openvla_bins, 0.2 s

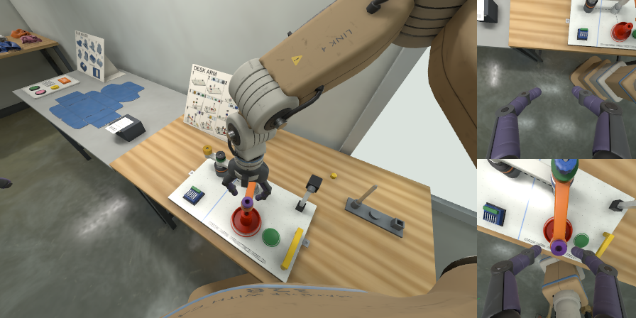R 22 97 482, 0 64 77, 97 18 -15, 49, tips 0 -33 146, 0 32 146. L -422 26 295, 13 43 89, 89 34 -30, 50, tips 0 34 146, 0 -33 147. Base. Head -13 49. Camera 1429, 0 -66 -75

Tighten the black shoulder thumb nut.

117 106 141 140 108 103 101 128 128 128 128 128 128 128 128 128 128 128 128 101 128 128 128 128 128 128 128 128 128 128 128
